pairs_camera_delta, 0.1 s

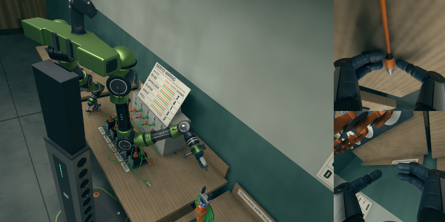R 204 303 1314, 42 88 21, -12 -17 98, 29, tips 0 -24 129, 12 23 131, -12 23 130. L -648 2 2177, -22 72 66, -51 49 -71, 24, tips 0 21 128, 12 -20 130, -12 -20 130. Base. Camera 1359, 11 -80 -59

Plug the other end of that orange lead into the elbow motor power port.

R: position x=+0 y=-1 z=+0 grip=-1 thumb thumb_x=+0 thumb_y=+0 thumb_z=-1 index index_x=+0 index_y=+0 index_z=-1 middle middle_x=+0 middle_y=+0 middle_z=+0 | L: position x=+0 y=+1 z=+1 rotation rx=+0.3 ry=+0.1 rz=-0.1 grip=-7 thumb thumb_x=+0 thumb_y=-4 thumb_z=+1 index index_x=+0 index_y=+5 index_z=+0 middle middle_x=+0 middle_y=+5 middle_z=+0 | base forward=+0 left=+0 turn_left=+0.0
